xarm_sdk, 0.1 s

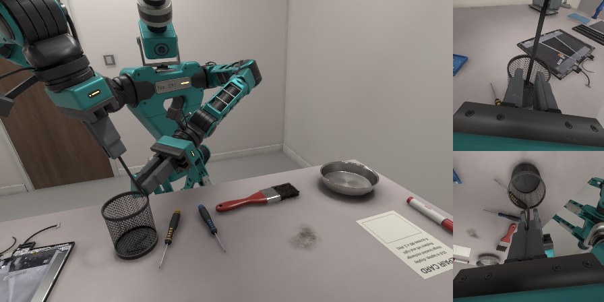R 439 -375 221, -3 25 -97, -99 -14 0, 5. L 433 -334 125, 13 -93 -34, -99 -14 0, 20. Camera 846 -504 369, -64 65 -41, 73 68 -7
right.set_servo_cartesian([438.6, -375.0, 221.5, -179.9, 14.9, -82.0])
right.set_gripper_position(44)
left.set_servo_cartesian([432.9, -334.2, 124.9, 179.8, -70.0, -81.6])
left.set_gripper_position(185)

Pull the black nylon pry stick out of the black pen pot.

right.set_servo_cartesian([438.6, -375.0, 221.5, -179.9, 15.0, -82.0])
right.set_gripper_position(0)
left.set_servo_cartesian([433.0, -334.2, 124.8, 179.8, -70.0, -82.1])
left.set_gripper_position(158)
